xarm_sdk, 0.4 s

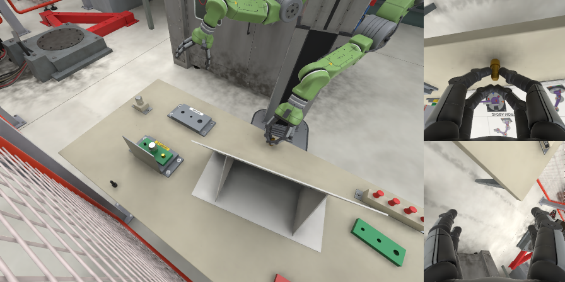R 307 -560 115, 13 -42 -90, 36 -83 43, 126, tips 18 -74 147, 18 74 147, -18 74 147, -18 -74 147. L 587 -120 41, 48 -23 -85, 42 91 0, 11, tips 18 14 147, 18 -12 146, -18 -7 147, -18 7 147. Base. Camera 1077 -202 643, -55 -18 -82, -33 94 1
right.set_servo_cartesian([306.7, -559.6, 115.3, 154.3, 2.4, 22.3])
right.set_gripper_position(850)
right.move_thumb(18.4, -73.9, 146.6)
right.move_index(18.4, 73.8, 146.7)
right.move_middle(-18.4, 73.8, 146.7)
right.move_ring(-18.4, -73.8, 146.7)
left.set_servo_cartesian([587.1, -119.8, 41.1, -180.0, 32.3, 154.9])
left.set_gripper_position(72)
left.move_thumb(18.4, 14.4, 146.5)
left.move_index(18.4, -12.3, 146.4)
left.move_middle(-18.4, -6.5, 146.7)
left.move_ring(-18.4, 6.5, 146.7)
base.move(0.0, 0.0, 0.0)

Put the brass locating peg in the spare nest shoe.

right.set_servo_cartesian([306.8, -559.6, 115.3, 154.2, 2.4, 22.3])
right.move_thumb(18.4, -73.8, 146.7)
right.move_index(18.4, 73.6, 146.7)
right.move_middle(-18.4, 73.6, 146.7)
right.move_ring(-18.4, -73.6, 146.7)
left.set_servo_cartesian([575.1, -115.1, 65.9, -179.9, 32.3, 154.9])
left.set_gripper_position(0)
left.move_thumb(18.4, -1.2, 139.8)
left.move_index(18.4, 9.2, 136.2)
left.move_middle(-18.4, 17.6, 133.9)
left.move_ring(-18.4, -17.6, 133.9)
